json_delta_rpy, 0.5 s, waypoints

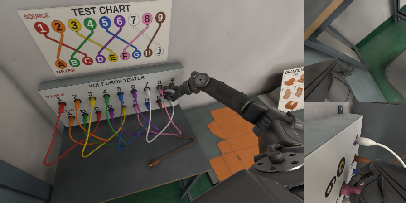R 589 -317 1080, 70 71 2, -8 10 -99, 11, tips 6 28 103, 20 49 105, 6 55 106, -9 36 47, -18 35 42. L 124 222 793, -34 7 -94, -94 4 34, 81, tips 13 10 103, 18 -89 104, 3 -90 105, -11 -90 102, -24 -88 86. Base. Head -26 47. Camera 125 -37 1574, 61 -29 -73, -43 -90 0

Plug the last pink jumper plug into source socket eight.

{"right": {"position": {"x": -4.0, "y": 2.1, "z": 0.0}, "rotation": {"roll": 0.1, "pitch": 0.0, "yaw": 0.4}, "grip": 0.17, "thumb": {"thumb_x": 0.4, "thumb_y": -1.1, "thumb_z": 0.1}, "index": {"index_x": 0.0, "index_y": 1.5, "index_z": -0.2}, "middle": {"middle_x": 0.3, "middle_y": 2.0, "middle_z": -0.1}, "ring": {"ring_x": -0.3, "ring_y": -0.6, "ring_z": 0.6}, "little": {"little_x": 0.5, "little_y": -0.8, "little_z": 0.8}}, "left": {"position": {"x": -0.9, "y": 0.3, "z": 0.2}, "thumb": {"thumb_x": 0.1, "thumb_y": 0.0, "thumb_z": 0.0}}, "base": {"forward": -0.2, "left": 0.1, "turn_left": 0.0}}
